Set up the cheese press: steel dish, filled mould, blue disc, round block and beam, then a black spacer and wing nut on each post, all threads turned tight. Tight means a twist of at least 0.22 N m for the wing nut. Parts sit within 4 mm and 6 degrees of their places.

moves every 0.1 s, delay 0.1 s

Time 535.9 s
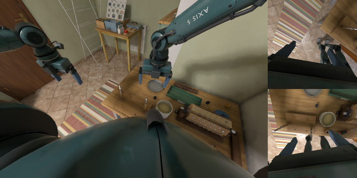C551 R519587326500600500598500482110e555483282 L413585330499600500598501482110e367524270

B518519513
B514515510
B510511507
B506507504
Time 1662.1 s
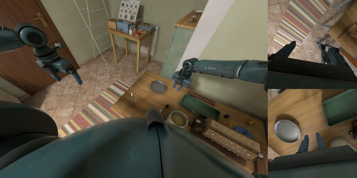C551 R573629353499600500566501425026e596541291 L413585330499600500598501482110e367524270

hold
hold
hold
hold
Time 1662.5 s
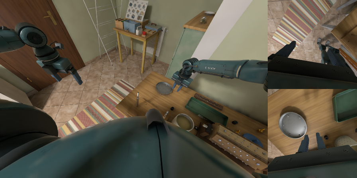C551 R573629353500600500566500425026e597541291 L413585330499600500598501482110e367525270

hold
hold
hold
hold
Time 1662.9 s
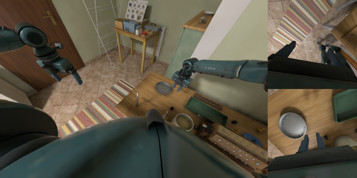C551 R573629353500600500566500425026e597541291 L413585330499600500598501482110e367524270

hold
R494507503500511500500
R488515506500522500500
R484520509500529500500
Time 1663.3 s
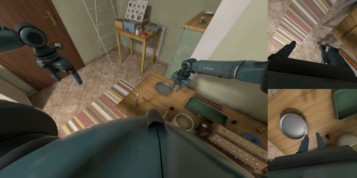C551 R571631354500600500557500418026e596541292 L413585330499600500598501482110e367524270

R482521510500531499500
R483519508500528499500
R487515506501522500500
R494508504501513500500
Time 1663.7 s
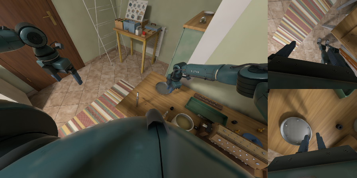C551 R564640357500600500517500401026e587548296 L413585330499600500598501482110e367524270

hold
hold
hold
hold
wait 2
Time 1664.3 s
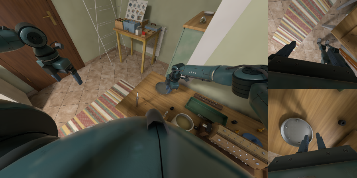C551 R563641358500600500510500400026e585550297 L413585330499600500598501482110e367524270

R501500499
hold
hold
hold
R500508500
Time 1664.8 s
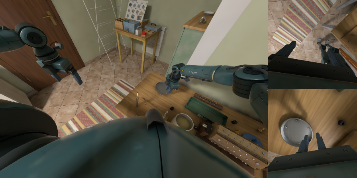C551 R563641358500600500510500400026e585549297 L413585330499600500598501482110e367524270

R500517500
R500522500
R500523500
R500521500
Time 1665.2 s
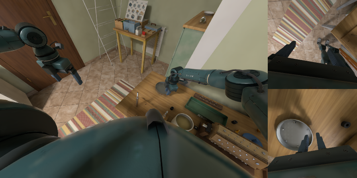C551 R564649358500600500510500400026e582554297 L413585330499600500598501482110e367524270

R499517500
R500509500
R500503500
hold
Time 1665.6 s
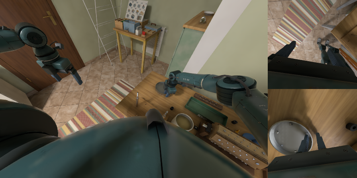C551 R564655358500600500510500400026e579560296 L413585330499600500598501482110e367524270

R500500500500500500474
hold
hold
hold
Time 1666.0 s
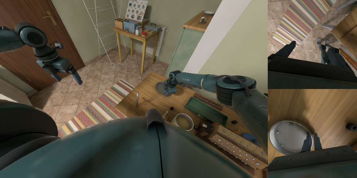C551 R564655358500600500510500400007e579560296 L413585330499600500598501482110e367524270

hold
hold
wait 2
R498488499500501500500
R495477496500503500500
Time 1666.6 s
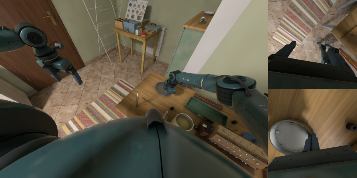C551 R564654357500600500510500400003e579560296 L413585330499600500598501482110e367524270

R487470487500509500500
R477470476500516500500e518463499
R470473470500520501500e512464500
R466478466499522501500e509474498
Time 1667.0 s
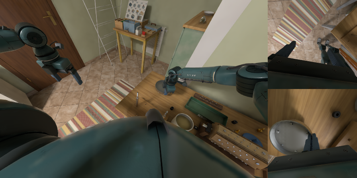C551 R556642351501600501492501400003e586547296 L413585330499600500598501482110e367524270

R465481466499523500500e506484498
R465483466500523500500e503486499
R464483467500523500500
R464483466500523500500
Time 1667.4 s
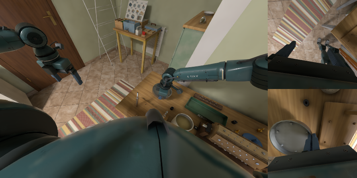C551 R540634336500600500459500409003e588539296 L413585330499600500598501482110e367524270

R465485465500521500500
R465487464500518500500
R465490463499514500500
R466493462499510500500
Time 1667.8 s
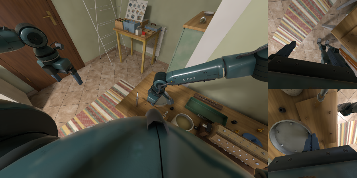C551 R524627320500600500434500425003e584533298 L413585330499600500598501482110e367524270

R467500462500505500500e474497509
R469508463
R478522473
R488534484500501500500
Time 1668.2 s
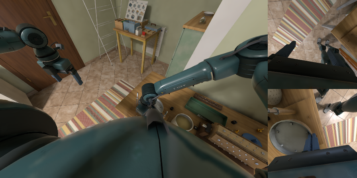C551 R510630304500600500430500429003e574532302 L413586330499600500598501482110e367524270

R495532494
R499524498
R500512500
hold
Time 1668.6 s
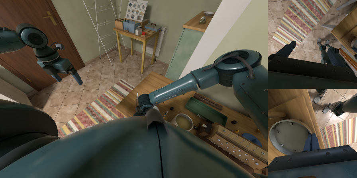C551 R508642301500600500429499430003e568542303 L413585330499600500598501482110e367525270

R500500501
hold
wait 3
R505501500
R508504499
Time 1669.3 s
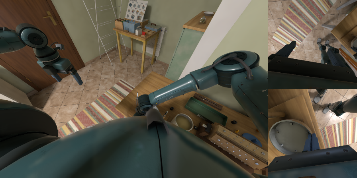C551 R508643301500600500429500430003e568543303 L413585330499600500598501482110e367525270

R506505499
R502504500
R500503501
R500503500
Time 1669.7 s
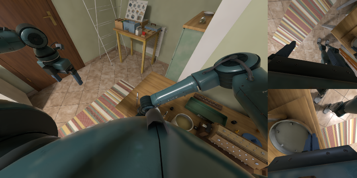C551 R511645301500600500429500430003e570544302 L413585330499600500598501482110e367525270

R500504500
R500505500e501508499
R500505500e503512498
R500506499e504510498
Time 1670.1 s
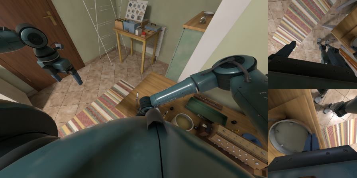C551 R511646301501600500429500430003e569546302 L413585330499600500598501482110e367524270

Re504508498
hold
hold
R500496499
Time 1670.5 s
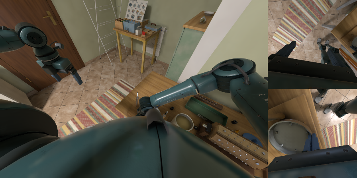C551 R510647301501600500429501430003e570548302 L413585330499600500598501482110e367524270

R500491499500500500500
R500491501
R500496500
hold
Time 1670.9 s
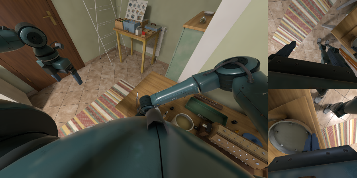C551 R510644301500600500429500429003e571547302 L413585330499600500598501482110e367524270

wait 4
R495500504502500503500
R490500507504500506500
R493500505
R498502501501500501500
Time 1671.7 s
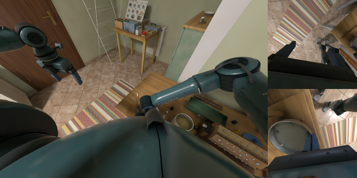C551 R508644303496600503429499430003e572547301 L413585330499600500598501482110e367524270

R500504500
R500505500
R500505500
R500505500
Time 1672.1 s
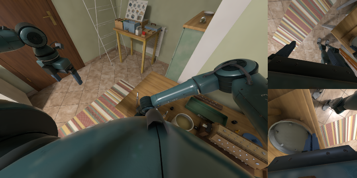C551 R508646303495600503429499430003e572549301 L413585330499600500598501482110e367524270

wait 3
R500500500
hold
R500502500
R500504500500500500523
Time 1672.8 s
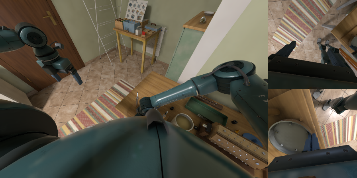C551 R508647303495600504429499430003e571550301 L413585330499600500598501482110e367524270

hold
hold
hold
hold
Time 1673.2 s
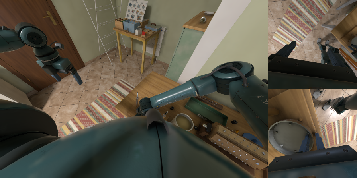C551 R508648303495600504429499430026e571550301 L413585330499600500598501482110e367524270

hold
R500487500
R500473500
R500461501e508472501
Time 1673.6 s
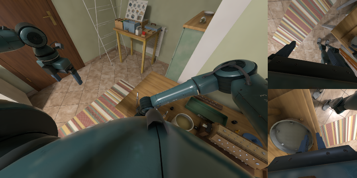C551 R508644303495600504429499430026e572549301 L413585330499600500598501482110e367524270

R501453500e508466500
R501448500e508462498
R503449500499498500511
R516459498500490499500
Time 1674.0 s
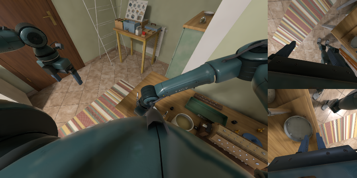C551 R508623303495600504429499429026e576535301 L413585330499600500598501482110e367524270

R532473497500480499523
R543491496500473499500
R548505495500470498520
R550511494500469498500
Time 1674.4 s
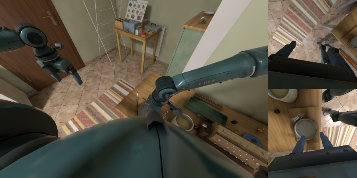C551 R523614302495600503456501410056e589525295 L413585330499600500598501482110e367525270

R550511494500468498520
R550511494500468498500e540508468
R549511494500468499520e542521461
R549512495500468499500e542525455
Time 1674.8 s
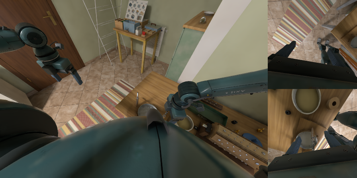C551 R545619299497600502502502400084e606526282 L413585330499600500598501482110e367525270

R549512495500468499519e536522453
R548512495500469498500e527515457
R543514496500472498507e520513464
R529517497499481499500e510511478
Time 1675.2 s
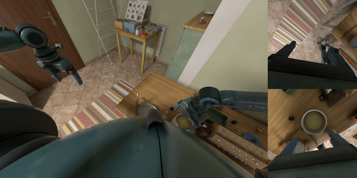C551 R567625297499600501547501412110e622536262 L413585330499600500598501482110e367524270

R514517498500491500500e503508492
R504511500500497500500e500504500
R501504500
hold
